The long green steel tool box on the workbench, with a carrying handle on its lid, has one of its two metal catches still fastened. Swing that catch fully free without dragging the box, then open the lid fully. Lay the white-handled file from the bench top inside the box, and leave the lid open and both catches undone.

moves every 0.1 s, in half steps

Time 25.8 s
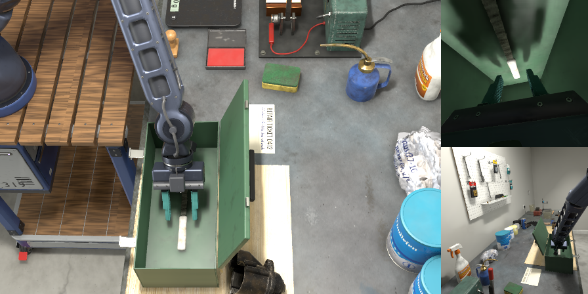C559 R466808392499581441600500499050e424668500

R499376517
R496366520
R490364525
R484368536
R475374544
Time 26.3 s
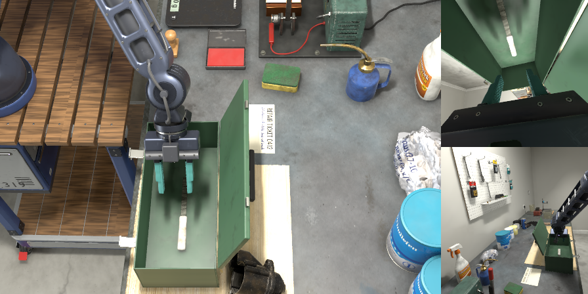C559 R465785396500581441600500499050e402653503

R471382554
R469394555
R473416547
R479440536
R486466521
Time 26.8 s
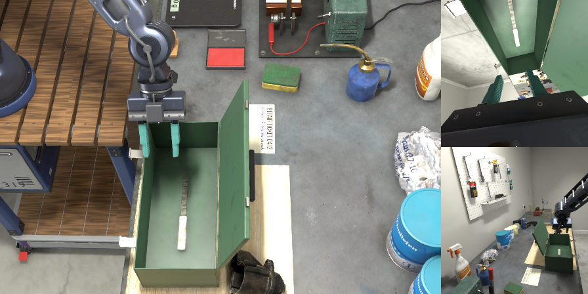C559 R459762407500581441600500499050e379642504

hold
hold
hold
hold
hold
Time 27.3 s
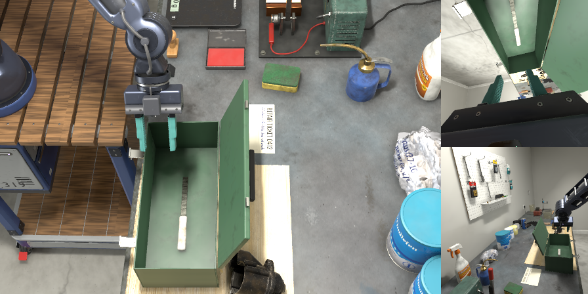C559 R458760408499581441600500499050e376641504

hold
hold
hold
hold
hold
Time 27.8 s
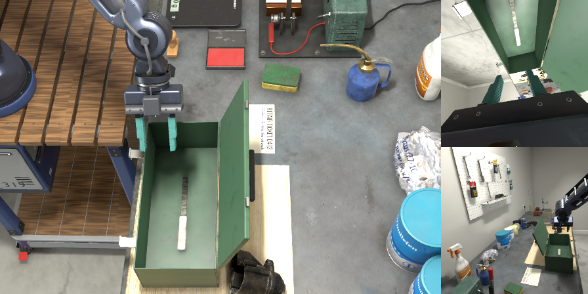C559 R458760408499581441600500499050e376641504

done
